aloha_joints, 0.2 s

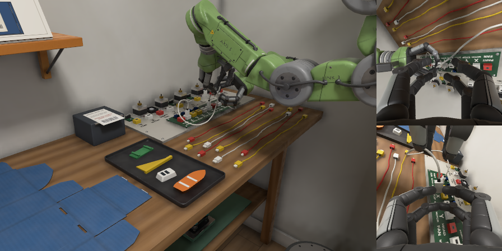R joints 0 -28 67 58 85 -84 10, 539 10 85, 38 82 -43, 86 -15 48, 9, tips 18 -12 131, 18 13 131, -18 5 132, -18 -5 131. L joints -2 -17 80 57 86 -139 -41, 509 56 153, 11 -52 -85, 35 82 -45, 38, tips 19 31 146, 18 -23 146, -18 -21 147, -18 18 147. Torso joints 644. Base. Camera -28 831 416, 60 -69 -41, -75 -66 1
[-0.030, -0.297, 1.402, 0.986, 1.500, -2.424, -0.708, 0.30, 0.019, 0.031, 0.146, 0.018, -0.023, 0.146, -0.018, -0.021, 0.147, -0.018, 0.018, 0.147, -0.004, -0.488, 1.162, 1.014, 1.475, -1.462, 0.167, 0.07, 0.018, -0.012, 0.131, 0.018, 0.013, 0.131, -0.018, 0.005, 0.132, -0.018, -0.005, 0.131, 0.644, 0.000, 0.000, 0.000]

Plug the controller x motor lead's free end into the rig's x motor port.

[-0.068, -0.299, 1.368, 1.020, 1.418, -2.392, -0.708, 0.30, 0.019, 0.031, 0.146, 0.018, -0.023, 0.147, -0.018, -0.021, 0.147, -0.018, 0.017, 0.147, -0.003, -0.494, 1.177, 0.984, 1.477, -1.450, 0.144, 0.00, 0.018, -0.004, 0.126, 0.018, 0.000, 0.124, -0.018, -0.009, 0.123, -0.018, 0.008, 0.123, 0.649, 0.000, 0.000, 0.000]
